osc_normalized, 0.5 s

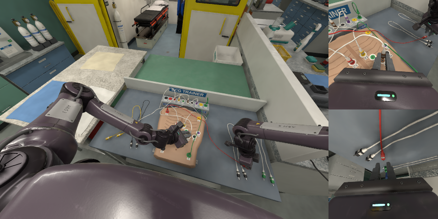R 358 -407 49, -21 -53 -82, 93 -37 0, 19. L 414 -47 129, 54 -61 -58, -75 -66 0, 12. Base. Camera 126 16 718, 58 16 -80, 26 -97 0

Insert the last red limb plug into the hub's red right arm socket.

[0.002, -0.005, -0.132, 0.061, -0.020, 0.023, 0.61, 0.004, -0.006, -0.174, 0.000, 0.000, 0.000, 1.00, 0.000, 0.000, 0.000]
